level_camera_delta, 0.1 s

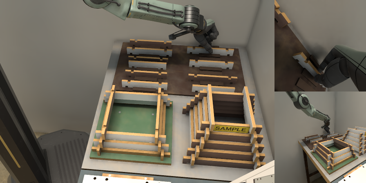R 293 774 984, 49 87 -11, 23 0 97, 0, tips 19 43 149, 22 68 151, 8 53 90, -13 48 79. Base. Camera 818, -2 73 69, 100 2 0

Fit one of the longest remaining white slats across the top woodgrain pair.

R500481499500500500501t501508497i501492497m500499497r500500497 B500500500
